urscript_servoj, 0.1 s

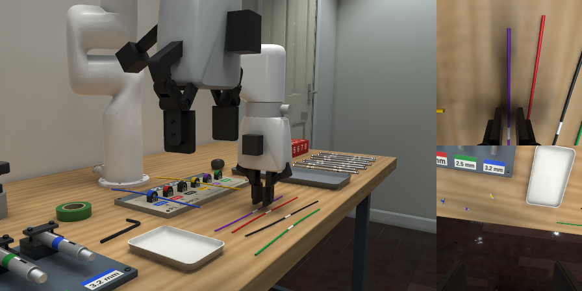R joints 27 13 8 107 -2 59 -145, 500 -38 987, 0 0 -100, 0 100 0, 89. L joints 41 9 -35 146 11 27 80, 445 295 834, 0 0 -100, 99 -13 0, 14. Camera 686 -372 1033, -45 88 -15, 89 45 0
servoj([0.4642, 0.2320, 0.1333, 1.8738, -0.0361, 1.0380, -2.5302]) # right
rq_move(0) # right
servoj([0.7216, 0.1533, -0.6062, 2.5484, 0.1909, 0.4769, 1.3926]) # left
rq_move(214) # left

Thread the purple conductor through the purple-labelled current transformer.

servoj([0.7098, 0.1872, -0.5816, 2.5519, 0.2391, 0.4428, 1.3600]) # left
